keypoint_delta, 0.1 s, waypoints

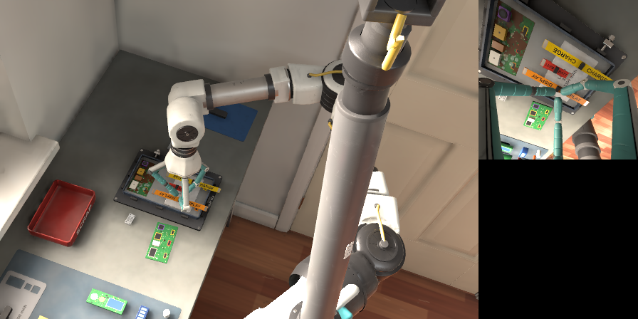R -8 1245 686, -1 99 -13, 95 -4 -32, 11, tips 0 -12 167, 10 6 168, -10 6 167. Camera 2037, 10 83 55, 99 -11 0

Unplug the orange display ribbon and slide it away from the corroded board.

R499511499498500503506499500t500500500i500500500m500500500
